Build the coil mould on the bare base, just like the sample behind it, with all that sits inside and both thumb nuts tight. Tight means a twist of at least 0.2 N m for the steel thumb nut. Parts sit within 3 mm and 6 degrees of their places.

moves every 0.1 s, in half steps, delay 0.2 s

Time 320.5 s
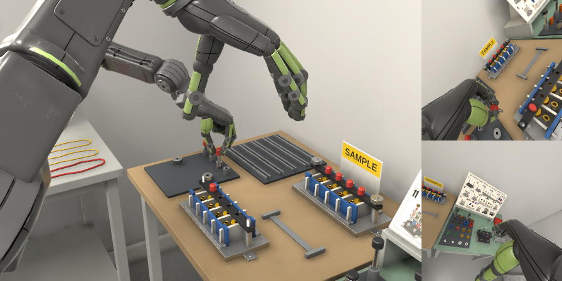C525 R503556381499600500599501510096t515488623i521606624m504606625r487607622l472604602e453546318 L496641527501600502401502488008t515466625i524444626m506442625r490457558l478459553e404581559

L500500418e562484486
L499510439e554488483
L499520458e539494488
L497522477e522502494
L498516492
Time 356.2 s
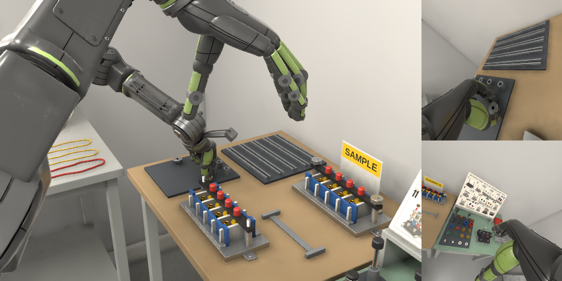C525 R503556381499600500599501510096t515488623i521606624m504606625r487607622l472604602e453546318 L488670546500600502477502403021t515472624i524437626m506435626r490459564l479461557e420592556

Ll500500498
Lr500500497l500500498
hold
L498494499
L498474499r499499498l500499499
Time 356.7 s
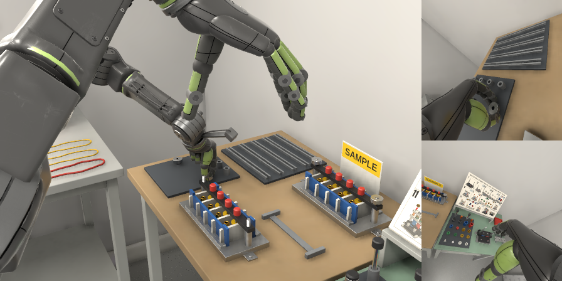C525 R503556381499600500599501510096t515488623i521606624m504606625r487607622l472604602e453546318 L488670546500600502477502403020t515472625i524437626m507436626r491459560l479460554e420592556

L499452495500498500500
L496434479500492500500
L496426460500486500500e519482495
L496428437500478500500e539484488
L495438423500470500500e559490479
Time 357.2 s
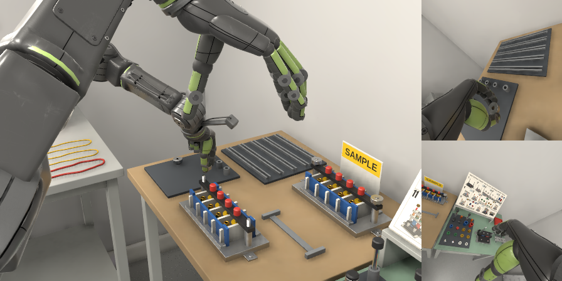C525 R503556381499600500599501510096t515488623i521606624m504606625r487607622l472604602e453546318 L488661545500600502480502402020t515472625i524437626m507436626r490459558l479459553e419590556

L494450420499470502500e565496473
L494464427501472503500e563490472
L494488443501478503500e552488475
L494510459499484502500e542492476
L496518479e525492485
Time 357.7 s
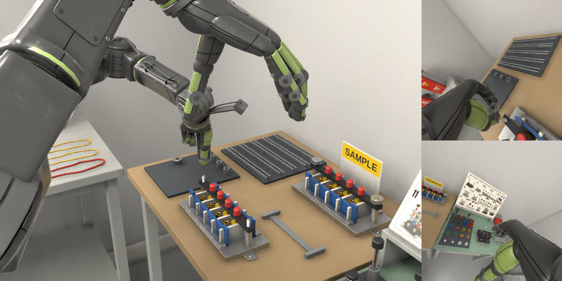C525 R503556381499600500599501510096t515488623i521606624m504606625r487607622l472604602e453546318 L487646524500600502506502400020t515472625i524437626m507436626r490459558l478459553e433587551

L497516494500498500500e510494494
L498508499
hold
hold
hold
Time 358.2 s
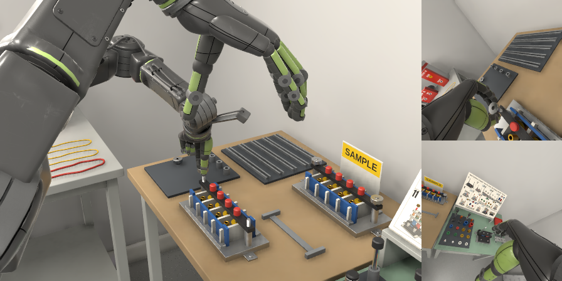C525 R503556381499600500599501510096t515488623i521606624m504606625r487607622l472604602e453546318 L486650520500600502511502401020t515472625i524437626m507436626r490459558l478459553e438585548

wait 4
L499502502499500502500
L501506503497500505500
L500506500
L500506500
L498508499
L498510499
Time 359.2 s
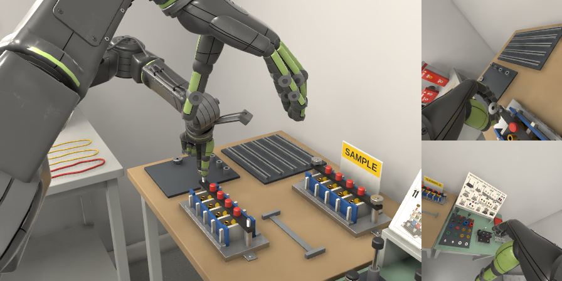C525 R503556381499600500599501510096t515488623i521606624m504606625r487607622l472604602e453546318 L487651521497600500511501401020t515472625i524437626m507436626r490459558l478459553e439586547

L498512499
L497514501
L497508501
hold
L498498499
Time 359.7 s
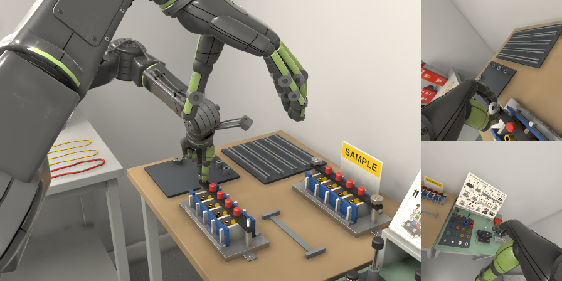C525 R503556381499600500599501510096t515488623i521606624m504606625r487607622l472604602e453546318 L487655521497600500511501401020t515472625i524437626m507436626r490459558l478459553e439587547

hold
hold
Li500503499m499504499r500499499l500499499
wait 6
L497500501
hold
hold
hold
hold
hold
L497500501499500497500t501487497i499505499m500506498
L497500498501508494500t501486496i499506499r500499499
L497500498500546496500
L497502501499584497500e444488532
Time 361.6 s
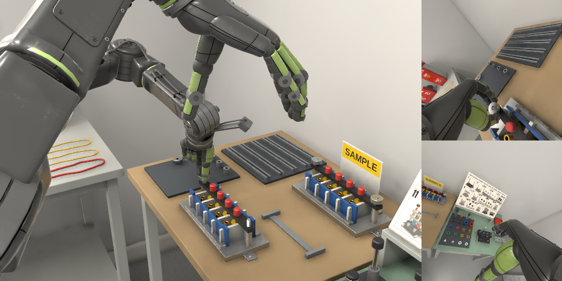C525 R503556381499600500599501510096t515488623i521606624m504606625r487607622l472604602e453546318 L487655521498600500511501401020t515472625i524437625m506436626r490458557l478458552e439587547

L497500501498602499500t501488497i499505498l500500499
L497500501500608500500
L497500501500610500500t500489497m500505498
L498500499498606499500t500487497
L500498500499598497500t500485496i499507498m500506498
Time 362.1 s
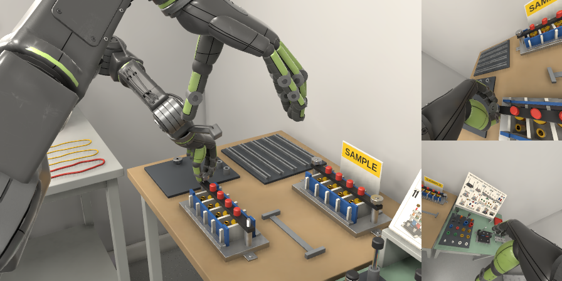C525 R503556381499600500599501510096t515488623i521606624m504606625r487607622l472604602e453546318 L486655521500600501442500419020t516472625i524437625m506436626r490457556l478458551e423585555

L500498500499590497500t500483495
L500498500499582497500m500507498
L500498500499572497500
L500498500499566497500t499484495
L500498500498564499500
